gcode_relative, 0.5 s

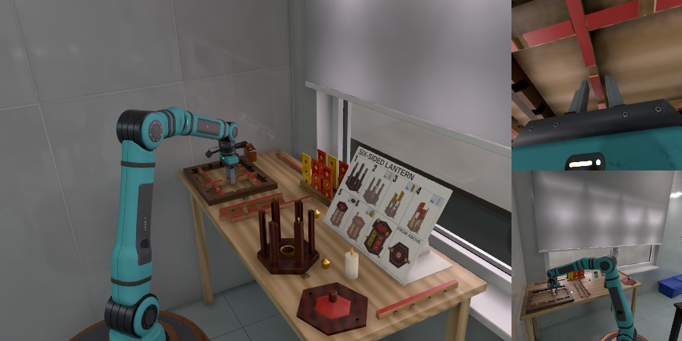R 667 373 22, 0 0 -100, 15 99 0, 30. Base. Camera -173 -1218 833, 48 78 -40, 84 -54 -6

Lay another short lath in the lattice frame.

G91 G1 X-5.7 Y-27.4 Z49.9
